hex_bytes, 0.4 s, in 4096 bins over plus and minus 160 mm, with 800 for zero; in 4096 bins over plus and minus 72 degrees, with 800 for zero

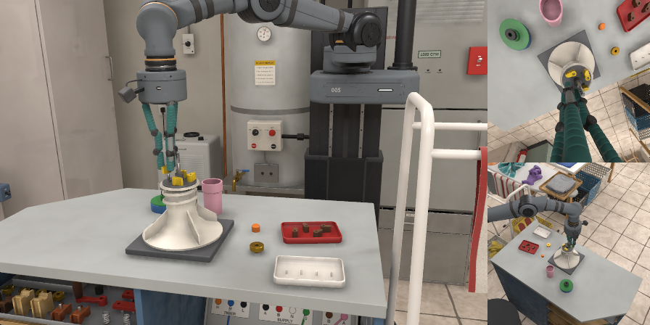R -172 256 898, -1 100 0, 100 1 4, 13. Camera 436, -1 28 96, 100 2 0

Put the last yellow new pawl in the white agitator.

80E7F7807800800800EDF
